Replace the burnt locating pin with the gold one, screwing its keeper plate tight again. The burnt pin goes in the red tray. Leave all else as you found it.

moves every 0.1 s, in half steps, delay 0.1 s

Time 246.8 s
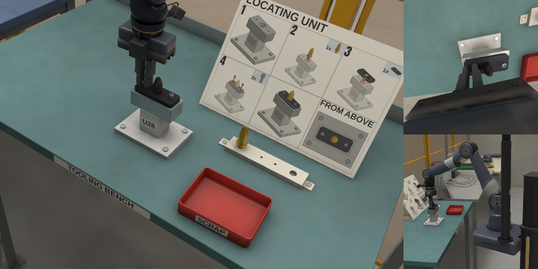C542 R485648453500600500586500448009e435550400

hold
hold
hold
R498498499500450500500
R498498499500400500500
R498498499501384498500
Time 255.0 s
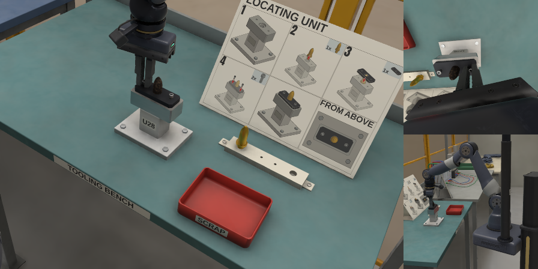C542 R485648453500600500401500512008e435549400

R500496500500388500500
R500498500500386500500
R498498499500386500500
R499498497500396500500
R499498497500434500500
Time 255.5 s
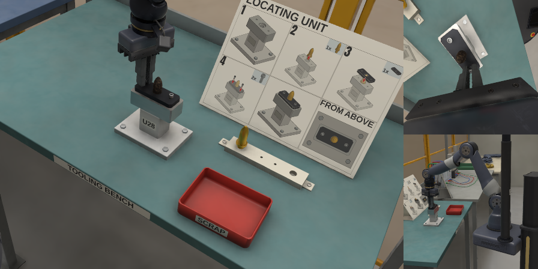C542 R485648454500600500440500420008e435549400

hold
hold
hold
R498500499500500500514
hold
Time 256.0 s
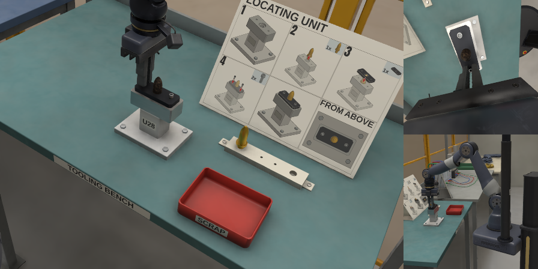C542 R485648454500600500449500414017e435549400

hold
R499498497
R507498493502500501534
R518498486
R530502479
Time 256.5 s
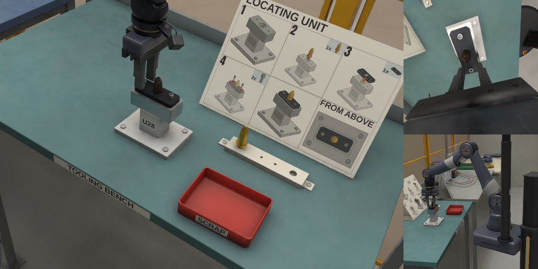C542 R488648452500600500449500414045e435550400

R534504476
R529508480501502498500
R515514488
R503514495
hold
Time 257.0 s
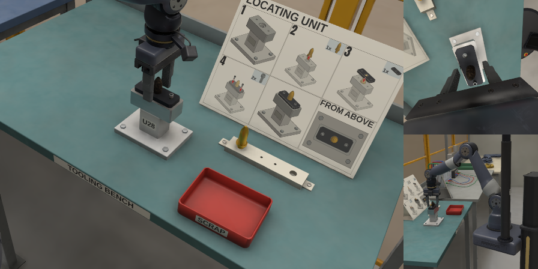C542 R492651449500600501448501415056e439551399

hold
R499498497500500500460
R499498497500500500460
R499498497500500500460
R498498499500500500460
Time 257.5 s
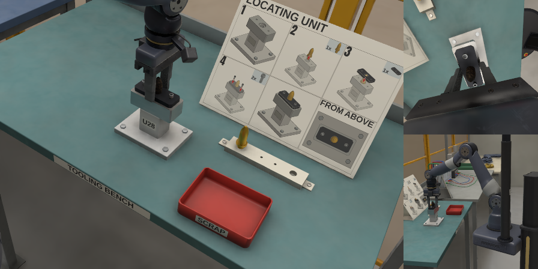C542 R493651449500600500448500415040e439551399

R498498499500500500490
R498498499500500500490
R498498499500500500490
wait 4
R498490499
R498480499
R498466499
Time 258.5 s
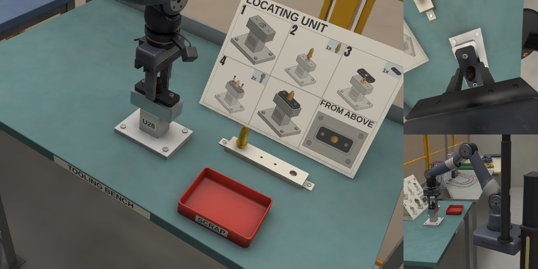C542 R492649449500600500448500415039e438551399

R499456497
R501436498
R498424499
R494434501
R493452503
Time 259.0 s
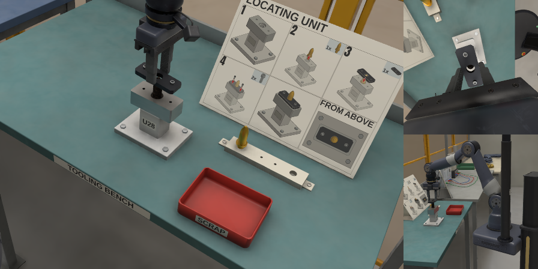C542 R492636449500600500448500415039e435548396

R473458509
R450468516
R435494521
R426522524
R419554527
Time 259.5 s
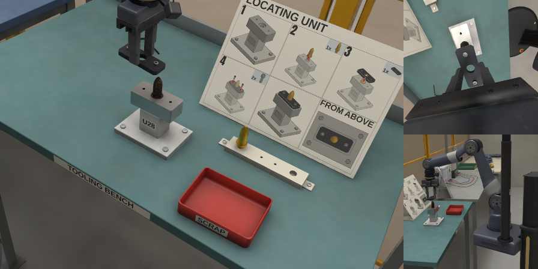C542 R479633454500600500448500415039e427545395

R418576529
R420588526
R424592523
R430592522
R438590520
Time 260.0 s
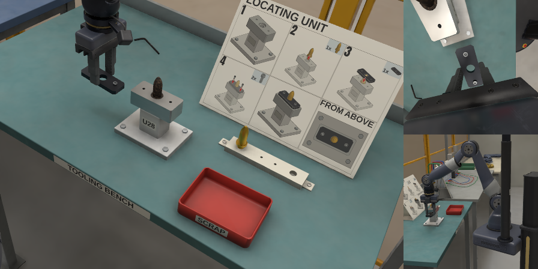C542 R458658461500600500448500415039e424548404

R451580514
R466566509500500500500
R481546504
R493530500
R499512497
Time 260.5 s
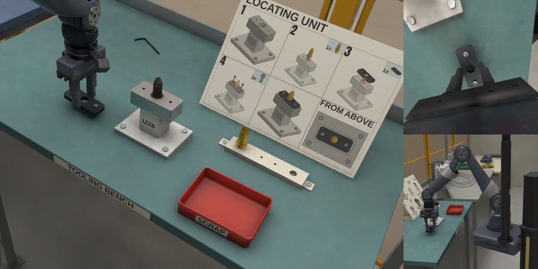C542 R449675464500600500448500415039e425554414

hold
R499496497
hold
R499498497
R499504497
R499508497
R501510498
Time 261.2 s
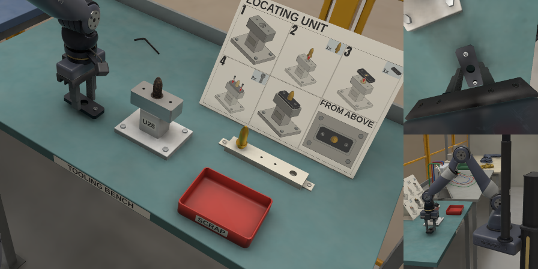C542 R449677464500600500448500415039e426555415

R501512498
R501512498
R499512497
hold
R499508497
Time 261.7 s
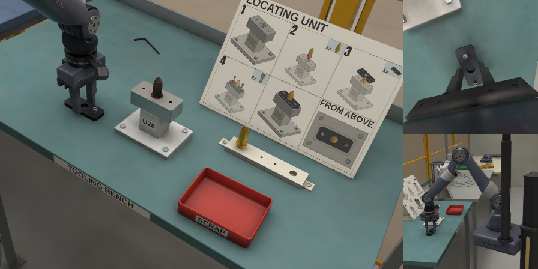C542 R449679464501600500448500415039e426556416

hold
hold
R501498498500500500500
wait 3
R499500497500500500514
hold
